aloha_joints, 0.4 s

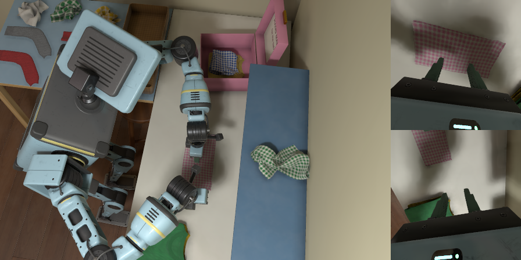R joints 137 54 -94 110 98 -80 -34, 517 -228 993, 20 17 -96, 98 0 21, 39. L joints 128 12 -106 94 96 -75 80, 488 9 851, 1 1 -100, 1 -100 -1, 57. Torso joints 366. Base. Camera 578 -639 2399, -7 43 -90, 99 13 -1
[2.234, 0.214, -1.855, 1.634, 1.681, -1.316, 1.401, 0.52, 2.390, 0.940, -1.648, 1.927, 1.714, -1.402, -0.598, 0.35, 0.366, 0.000, 0.000, 0.000]

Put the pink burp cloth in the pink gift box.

[2.187, 0.197, -1.876, 1.614, 1.639, -1.286, 1.407, 0.52, 2.391, 0.939, -1.648, 1.928, 1.714, -1.402, -0.598, 0.35, 0.366, 0.000, 0.000, 0.000]
